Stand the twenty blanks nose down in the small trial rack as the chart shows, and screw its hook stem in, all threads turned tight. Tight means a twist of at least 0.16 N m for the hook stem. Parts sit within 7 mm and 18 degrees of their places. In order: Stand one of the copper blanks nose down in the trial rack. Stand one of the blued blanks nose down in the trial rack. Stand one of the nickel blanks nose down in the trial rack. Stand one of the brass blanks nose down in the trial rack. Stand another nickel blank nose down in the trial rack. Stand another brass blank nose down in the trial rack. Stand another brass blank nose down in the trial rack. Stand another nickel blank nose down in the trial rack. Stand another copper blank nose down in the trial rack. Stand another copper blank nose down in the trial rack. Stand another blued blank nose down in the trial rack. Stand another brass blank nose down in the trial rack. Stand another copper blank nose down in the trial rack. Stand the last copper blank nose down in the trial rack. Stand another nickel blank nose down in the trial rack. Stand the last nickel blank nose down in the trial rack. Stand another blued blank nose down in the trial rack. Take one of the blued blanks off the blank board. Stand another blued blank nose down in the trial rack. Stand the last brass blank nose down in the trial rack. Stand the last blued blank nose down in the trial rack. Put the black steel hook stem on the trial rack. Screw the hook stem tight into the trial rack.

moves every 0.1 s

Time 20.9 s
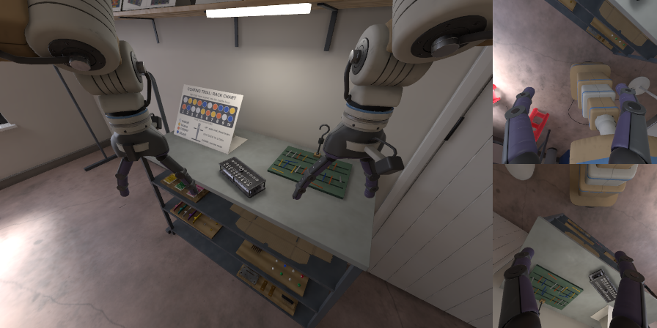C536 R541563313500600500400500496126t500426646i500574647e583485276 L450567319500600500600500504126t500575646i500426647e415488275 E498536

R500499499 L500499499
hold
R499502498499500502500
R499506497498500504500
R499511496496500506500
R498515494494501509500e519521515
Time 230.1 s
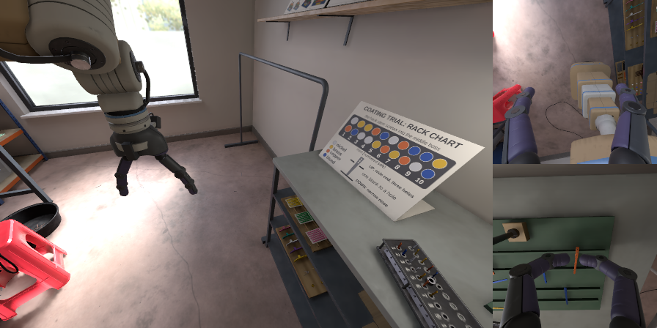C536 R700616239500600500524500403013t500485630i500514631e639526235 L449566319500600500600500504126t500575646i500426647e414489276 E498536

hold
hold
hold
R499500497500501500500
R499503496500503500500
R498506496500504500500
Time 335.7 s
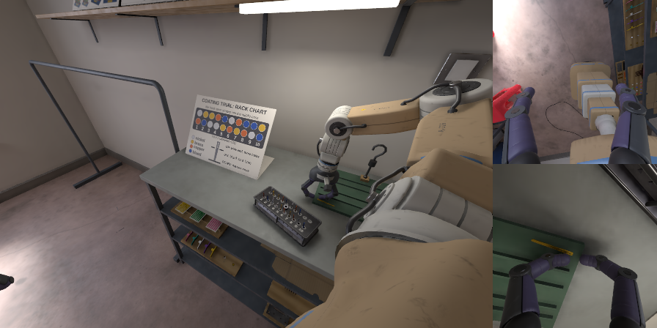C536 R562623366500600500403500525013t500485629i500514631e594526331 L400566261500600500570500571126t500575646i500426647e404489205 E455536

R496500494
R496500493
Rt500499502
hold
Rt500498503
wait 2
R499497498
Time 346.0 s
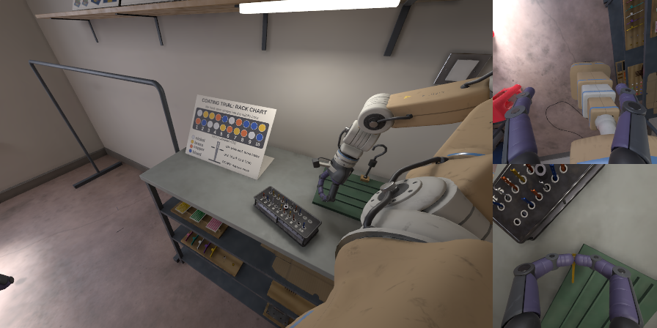C536 R560609356473596502508500600000t500490629i500507630e604513313 L400566261500600499570500571126t500575646i500426647e404489205 E455536

R489473476502499533500
R488477476502499535500
R488482477502499534500
R487485476503499534500
R487490476503499533500
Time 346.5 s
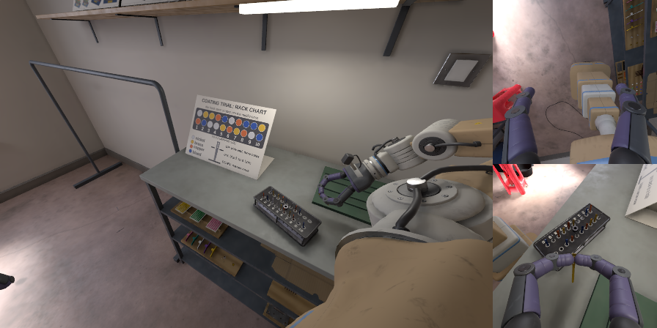C536 R552597344424564505506501600000t500490629i500507630e615519291 L400566261500600499570500571126t500575646i500426647e403489206 E455536

R486494477503499533500
R487499479502499530500
R487504483502499523500
R489507489501500514500
R492507494500500507500
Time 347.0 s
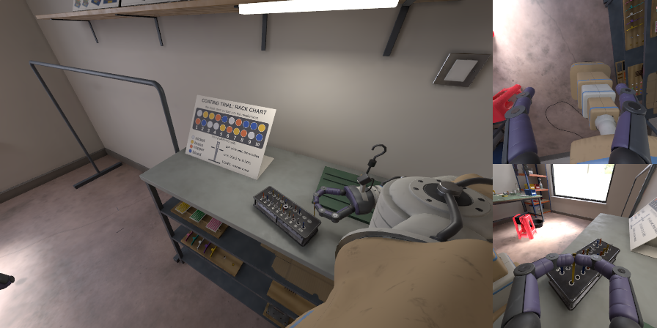C536 R544597336403523506506499600000t500490629i500507630e619538284 L400566261500600499570500571126t500575646i500426647e403489206 E455536

R496504497500500503500
hold
R500500499
R500499499
hold
hold
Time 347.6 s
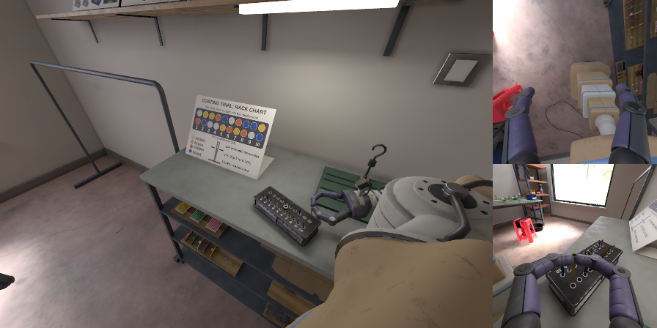C536 R543598335402520506506500600000t500490629i500507630e619540285 L400566261500600499570500571126t500575646i500426647e403489206 E455536

hold
R498501499500499498500t500505498i500492495
R497504499500499496500
R498506499500500496500
R499508499
R500508499500500499500
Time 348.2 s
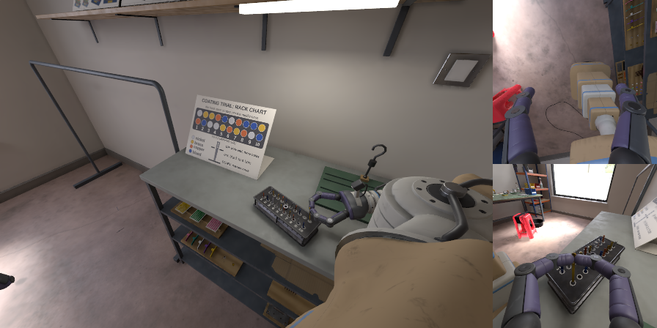C536 R542601335403525505505500600000t500490631i500507630e619540287 L400566261500600499570500571126t500575646i500426647e403489206 E455536

R501507499
R502505498
R504505498t500506495i500496499
R506505498t500504497i500498501
R508505498
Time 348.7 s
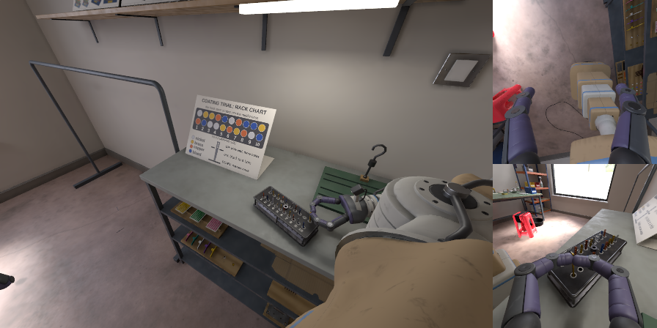C536 R544605335403525505505500600000t500490631i500504628e618542288 L400566261500600499570500571126t500575646i500426647e403489206 E455536

R506508499
R502510499t500506496i500496499
R500508499t500506495i500495497
R500505499t500507495i500494496
R500502499
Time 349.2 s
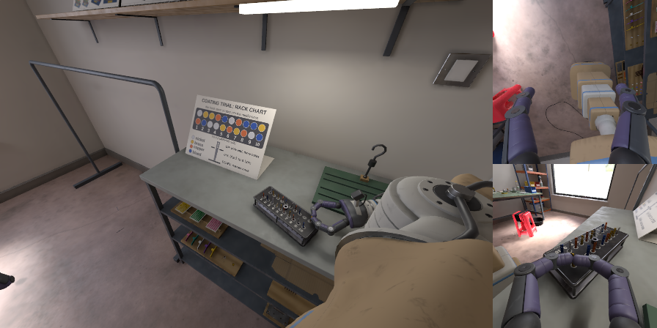C536 R545610335403525505505500600000t500489632i500504628e618544290 L400566261500600499570500571126t500575646i500426647e403489206 E455536

R500501499
hold
hold
hold
Rt500504497i500497499
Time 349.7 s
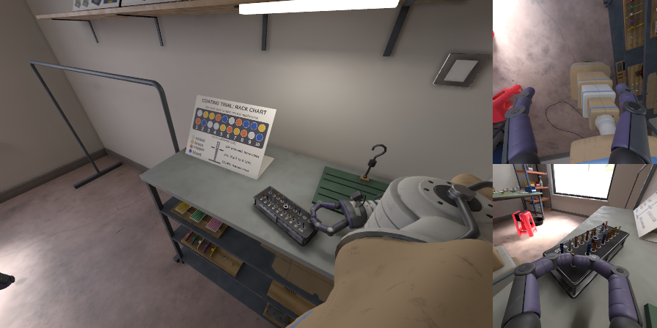C536 R545610335403525505505500600000t500489632i500504628e618545290 L400566261500600499570500571126t500575646i500426647e403489206 E455536

Rt500500499i500499500
R500499499500500500500t500498500i500502500
Rt500496500i500505500
R500498498t500495500i500509501
Rt500497499i500508502
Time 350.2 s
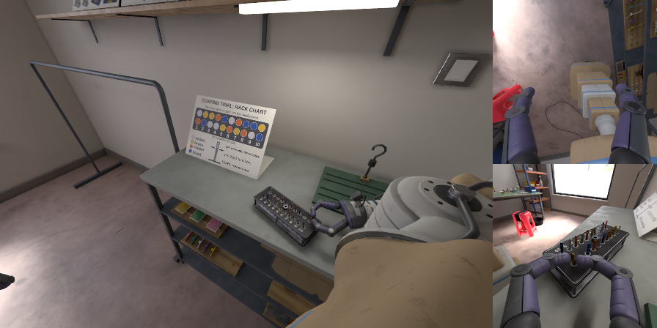C536 R545611335403525505505500600008t500484632i500510628e618545290 L400566261500600499570500571126t500575646i500426647e403489206 E455536

Ri500506502
hold
Ri500502501
hold
R500496499
R501493499t500501499
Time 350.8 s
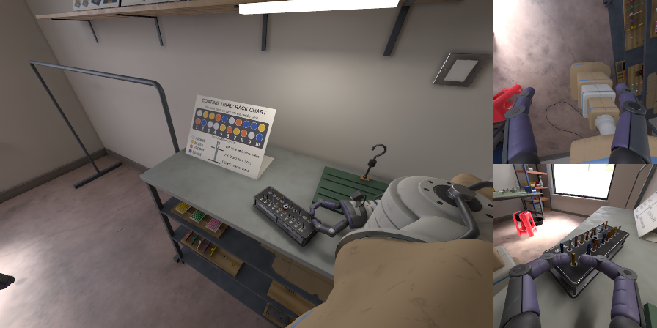C536 R545610335403525505505500600013t500484631i500514630e618545290 L400566261500600499570500571126t500575646i500426647e403489206 E455536

R504486498
R507476498
R509469498
R510465498
R510468498
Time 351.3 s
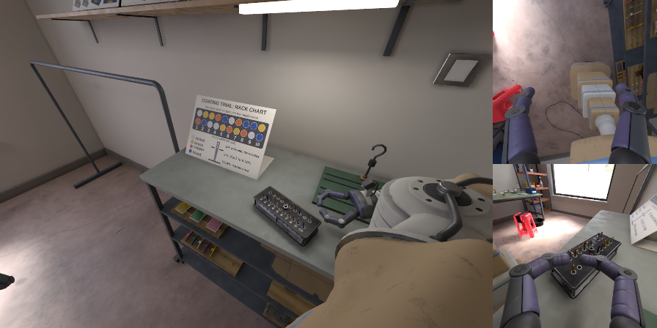C536 R549598335403526505505500600013t500485630i500514630e619536284 L400566261500600499570500571126t500575646i500426647e403489206 E455536

R508477499
R504486499
R501493499
hold
hold
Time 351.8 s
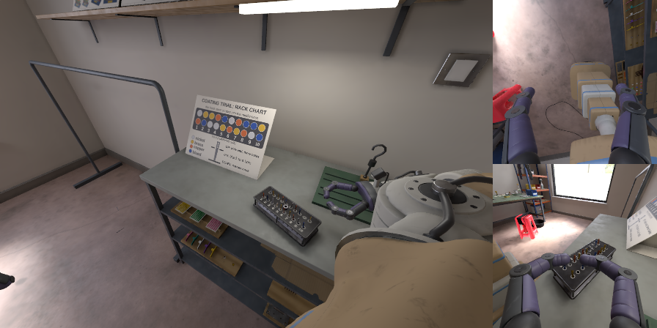C536 R551591335403525505505500600013t500485630i500514630e619533281 L400566261500600499570500571126t500575646i500426647e403489206 E455536

hold
B499503500
B496513500
B491526500
B487538500
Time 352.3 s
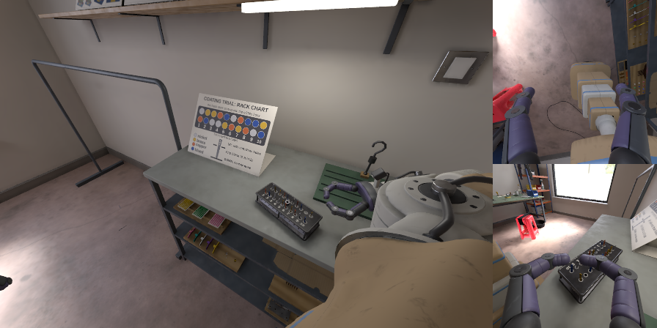C536 R551592334403525505505500600013t500485630i500514630e619532281 L399566260500600499570500571126t500575646i500426647e403489206 E455536

B484547501
B483552501
B483553500
B484549500
B486542501
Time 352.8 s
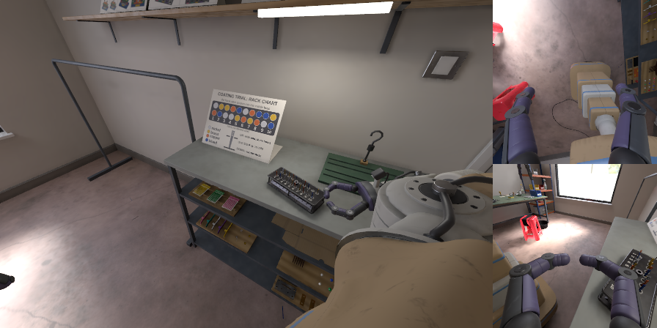C536 R552591335403525505505500600013t500485630i500514630e620533284 L400567262500600499570500571126t500575646i500426647e405489209 E455536

B489532501
B494517500
hold
hold
hold
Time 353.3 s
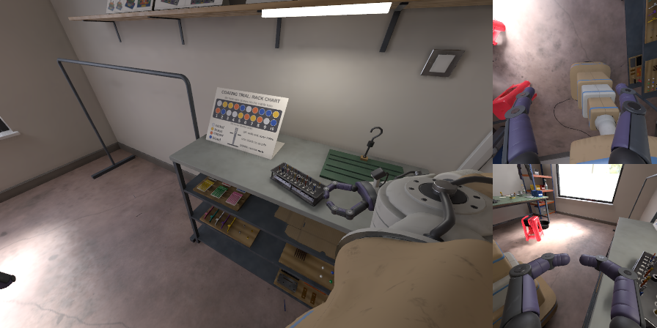C536 R551592335403525505505500600013t500485630i500514630e619533281 L400566262500600499570500571126t500575646i500426647e403489206 E455536

hold
hold
hold
hold
hold
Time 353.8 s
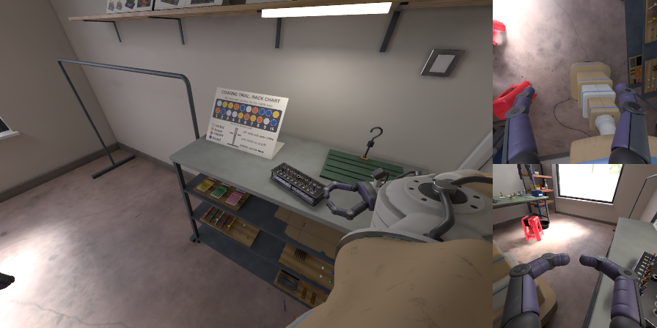C536 R551591335403525505505500600013t500485630i500514630e619533281 L400566261500600499570500571126t500575646i500426647e403489206 E455536

R492499500502499497500
R482500501505499494500
R469502503510498490500
R458504505513496486500
R451508505516494482500
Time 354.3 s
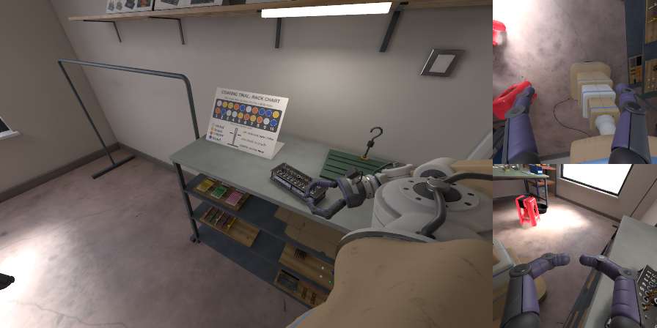C536 R536594337409541505498484599013t500485630i500514630e618530286 L400566261500600499570500571126t500575646i500426647e403489206 E455536

R450510504517493481500
R449514503518492479500
R451519502518490477500
R453525499518487474500
R457530496518486473500
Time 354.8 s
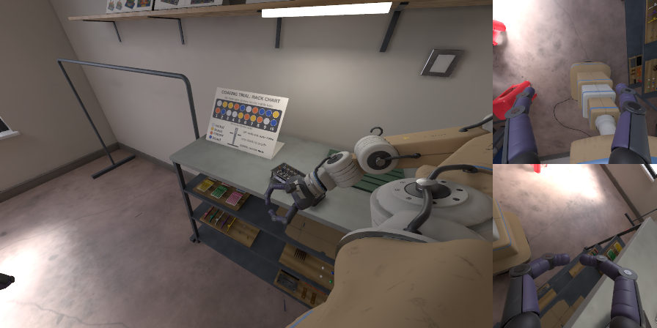C536 R511606338431572507467461586013t500485630i500514630e610531313 L400566261500600499570500571126t500575646i500426647e404489206 E455536

R464535494518484473500
R470540491517482472500
R478543489514481472500e415542559
R484546487512481473500e410537544
R492548486510481474500e414529528
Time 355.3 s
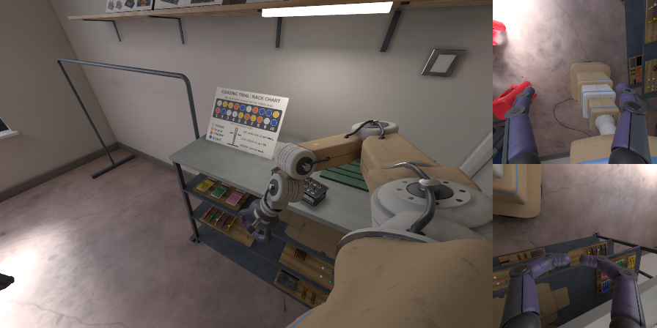C536 R499630333468594511424468556013t500485630i500514630e574550344 L400566261500600500570500571126t500575646i500426647e404489205 E455536

R498550483508481475500e418522516
R504546483506484477500e427513507
R508542485505486480500e435509500
R507532488503489485500e450505497
R505520492502493490500e467503496
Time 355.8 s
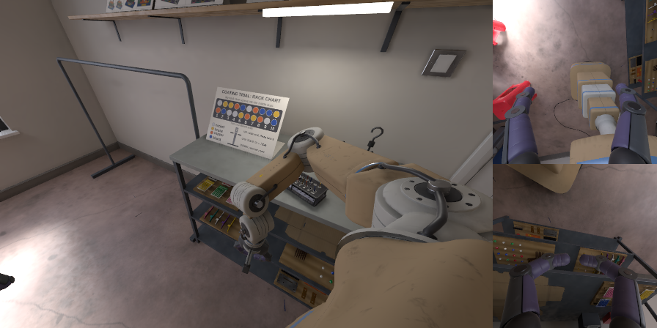C536 R503652326499599515405494532013t500485630i500514630e539558348 L400566261500600499570500571126t500575646i500426647e404489205 E455536

R503509496501497495500e483501497
hold
hold
hold
R499499498
R496501495499498501500
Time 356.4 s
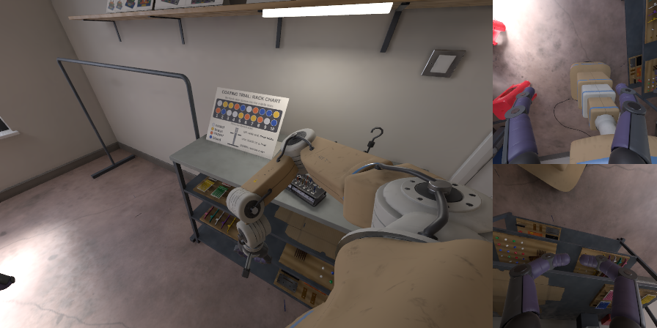C536 R503655325501599516405496530013t500485630i500514630e534559347 L400567261500600499570500571126t500575646i500426647e404489205 E455536

R490504489497496502500
R482506482494494504500e501514496
R475509474493492507500e504522494
R469511470492491509500e505526492
R464510468491490511500e506529489
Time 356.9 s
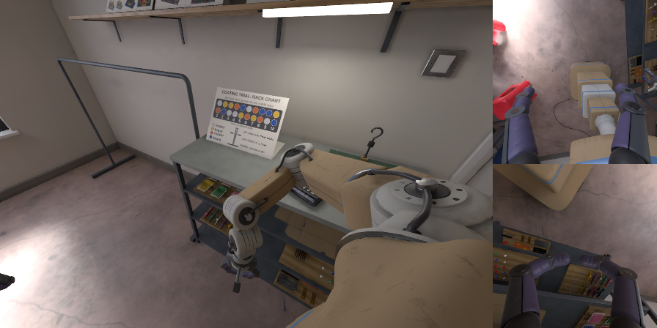C536 R490660313489599503402489518013t500485630i500514630e535567344 L400566261500600500570500571126t500575646i500426647e404489206 E455536

R460510467491489513500e509533486
R459510469492490515500e513536482
R460509475494492516500e517537479
R464510484497495516500e520538475
R472513495499497514500e524537471
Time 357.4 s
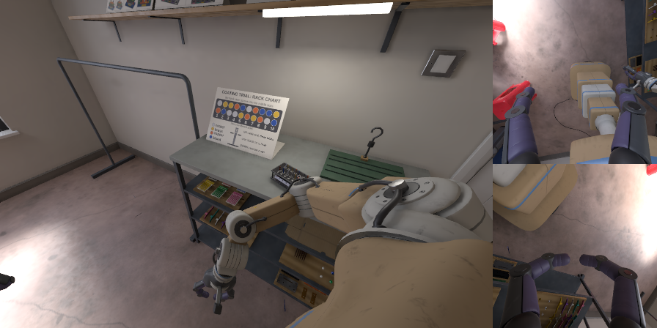C536 R468666300465593489406465506013t500485630i500514630e540586334 L400566261500600500570500571126t500575646i500426647e404489206 E455536

R483518507502500512500e528535468
R497525517505502508500e531532465
R514532526508504504500e534528462
R532538531510505499500e535523461
R551544533511506494500e536518460
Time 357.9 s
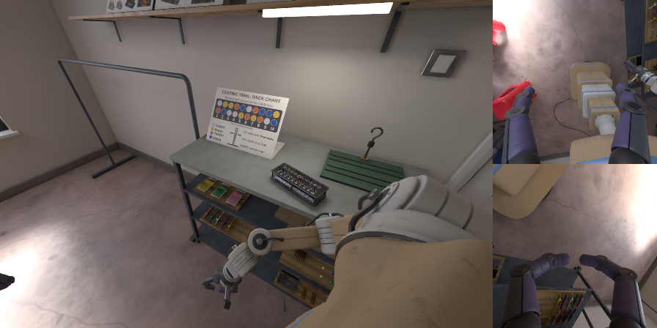C536 R474682313459591500409459506013t500485630i500514630e556602315 L400566261500600500570500571126t500575646i500426647e404489206 E455536

R566545530510505489500e534513462
R579544526509504485500e533508463
R586540519508503484500e531504466
R587533512506502483500e527500470
R584526507505502483500e523498474
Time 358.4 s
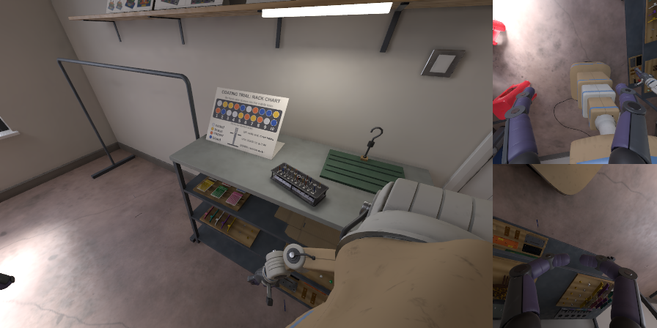C536 R516704324485598513401484507013t500485630i500514630e573605297 L400566261500600500570500571126t500575646i500426647e404489206 E455536

R571518502503501485500e518498479
R558512499502500488500e514498483
R539506498501500492500e509498489
R522502499501500495500e504499495
R508500500
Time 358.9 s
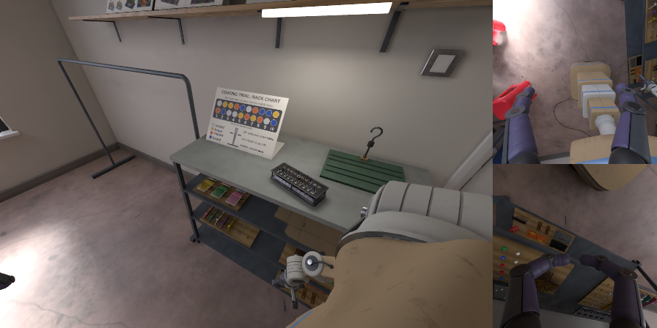C536 R539709324501599515400500507013t500485630i500514630e580604290 L400566261500600499570500571126t500575646i500426647e404489206 E455536

hold
hold
hold
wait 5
R500501499 L500501498
R500505499e498506501 L500505498e498508501
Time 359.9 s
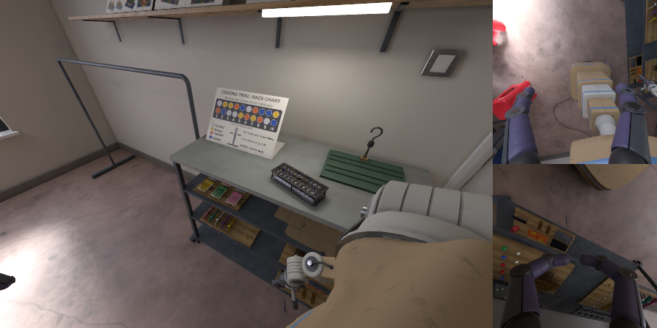C536 R539710324501599515400500507013t500485630i500514630e580604290 L400567261500600500570500571126t500575646i500426647e404489206 E455536

R500508499e499511501 L500509499e498513502
R500510500e500514501 L500512499e499516502
R500513500e500516501 L501514498e499517502
R500517499e499519501 L501517498e498520501
R500520499e498521501 L500520498e497523502
